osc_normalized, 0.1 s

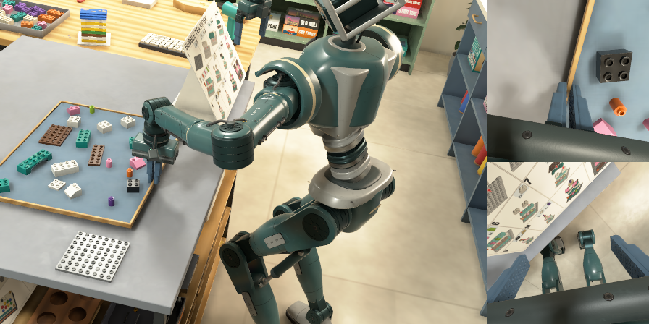R 411 -67 248, 0 0 -100, 0 -100 0, 110. L 238 473 32, 0 0 -100, 86 52 0, 6. Base. Camera -686 1328 979, 49 -66 -57, -74 -66 13

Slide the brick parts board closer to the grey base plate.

[0.000, 0.000, 0.000, 0.000, 0.000, 0.000, -1.00, -0.079, -0.040, 0.000, 0.000, 0.000, 0.000, 1.00, 0.000, 0.000, 0.000]
